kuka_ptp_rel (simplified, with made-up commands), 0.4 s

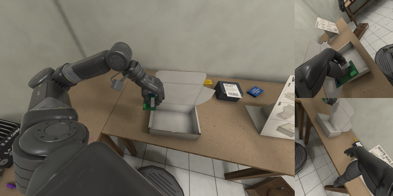R joints 62 101 -55 124 121 -55 -38, 336 -332 982, 4 6 -100, 57 82 8, 96, tips 15 -12 123, 21 106 124, 4 107 125, -12 107 122, -28 104 102. L joints 57 74 -38 135 98 -72 -6, 326 203 983, 0 1 -100, -45 89 1, 11, tips 16 -34 124, 21 -61 125, 5 -59 126, -13 -58 122, -28 -57 109. Torso joints 255. Base. Head 35 46. Camera 92 46 1340, 51 40 -76, 58 -81 -4

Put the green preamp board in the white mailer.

L: PTP_REL {A1 -6.35, A2 -12.45, A3 -10.01, A4 -1.24, A5 -21.09, A6 3.03, A7 6.37}
L: GRIP(0.0)
